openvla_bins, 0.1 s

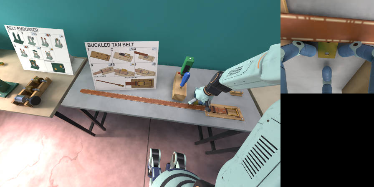R 360 46 688, 1 38 92, -83 -51 22, 42, tips 0 -29 133, 25 15 132, -25 14 132. Base. Head 9 57. Camera 607, 0 -54 -84

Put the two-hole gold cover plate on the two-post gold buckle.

128 128 128 128 128 128 71 128 133 128 124 125 128 132 126 128 128 128 128 128 128
